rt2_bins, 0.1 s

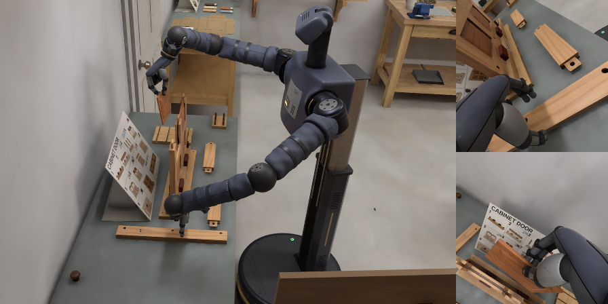R 609 -126 463, -16 22 -96, 97 -15 -20, 1, tips 16 38 125, 23 54 125, 6 52 125, -10 43 56, -22 42 51. L 575 192 59, 0 1 -100, 26 97 1, 59, tips 15 -10 124, 24 -83 125, 7 -84 126, -10 -40 66, -21 -39 60. Base. Camera 759 1440 1268, -22 -80 -56, -97 23 5

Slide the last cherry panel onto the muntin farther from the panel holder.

0 121 141 132 120 122 125 255 128 128 128 128 128 128 128 128 128 128 128 128 128 128 128 128 128 128 128 128 128 98 128 128 128 128 128 128 128 128 128 128 128 128 128 128 128 128 128 128
